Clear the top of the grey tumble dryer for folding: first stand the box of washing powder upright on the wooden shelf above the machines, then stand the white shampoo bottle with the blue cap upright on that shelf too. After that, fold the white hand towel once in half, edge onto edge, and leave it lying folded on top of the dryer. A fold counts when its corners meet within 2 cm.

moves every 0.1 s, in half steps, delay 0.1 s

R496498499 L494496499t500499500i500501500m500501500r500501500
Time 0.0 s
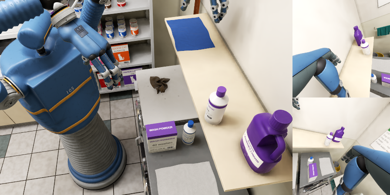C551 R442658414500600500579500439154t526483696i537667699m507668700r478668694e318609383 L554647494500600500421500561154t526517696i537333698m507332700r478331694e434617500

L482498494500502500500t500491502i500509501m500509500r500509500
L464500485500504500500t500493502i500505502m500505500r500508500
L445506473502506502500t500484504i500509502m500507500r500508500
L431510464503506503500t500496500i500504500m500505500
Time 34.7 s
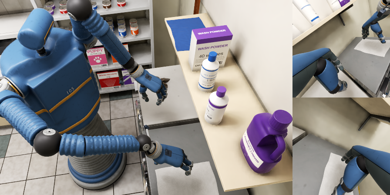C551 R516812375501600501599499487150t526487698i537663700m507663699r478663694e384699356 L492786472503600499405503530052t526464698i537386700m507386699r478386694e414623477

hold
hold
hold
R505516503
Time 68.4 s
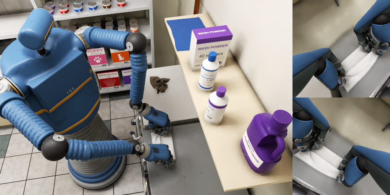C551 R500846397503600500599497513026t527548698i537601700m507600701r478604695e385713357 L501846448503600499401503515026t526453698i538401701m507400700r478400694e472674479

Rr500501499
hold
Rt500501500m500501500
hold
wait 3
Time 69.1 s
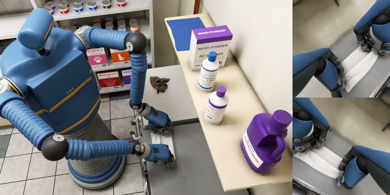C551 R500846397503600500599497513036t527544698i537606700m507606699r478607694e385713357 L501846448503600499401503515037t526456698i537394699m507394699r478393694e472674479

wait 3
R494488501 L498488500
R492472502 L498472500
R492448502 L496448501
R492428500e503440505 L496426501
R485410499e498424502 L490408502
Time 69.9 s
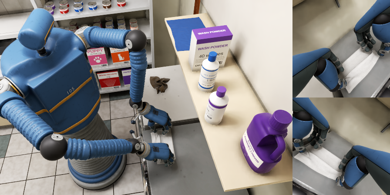C551 R500839397504600500599496513036t527544698i537606700m507606699r478607694e384708356 L501840448503600499401503515037t526456698i537394699m507394699r478393694e471668481

R480396494e492410500 L484392503
R471390490e485406495 L473388508
R464394483e478408493 L463392510
R459408482 L460406513
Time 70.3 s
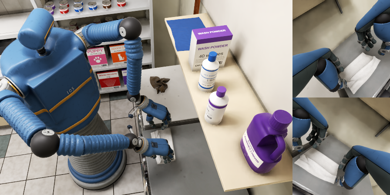C551 R498822395504600500599496513036t527544698i537606700m507606699r478607693e380693353 L498822449503600499401503515037t526456698i537394699m507394699r478393694e464652485

R459426482 L464422512
R468446486 L472444510
hold
R487488499
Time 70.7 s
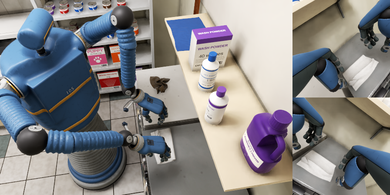C551 R493812392504600500599496513036t527544698i537606700m507606699r478607693e376684351 L494812451503600499401503515037t526456698i537394699m507394699r478393694e458642487

hold
hold
hold
hold
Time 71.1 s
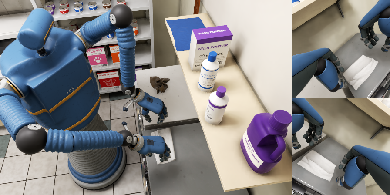C551 R493812392503600500599497513036t527544698i537606700m507606699r478607693e376683351 L494812451503600499401503515037t526456698i537394699m507394699r478393694e457642487

hold
hold
R494498501
hold
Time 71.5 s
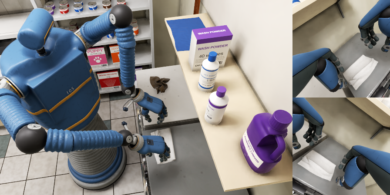C551 R493812392503600500599497513036t527544698i537606700m507606699r478607693e376683351 L493812451503600499401503515037t526456698i537394699m507394699r478393694e457642487

hold
hold
hold
hold
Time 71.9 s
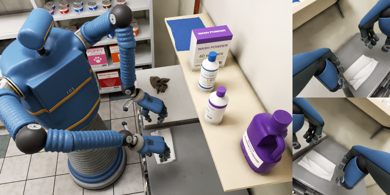C551 R493812392503600500599497513036t527544698i537606700m507606699r478607693e376683351 L493812451503600499401503515037t526456698i537394699m507394699r478393694e457642487

done
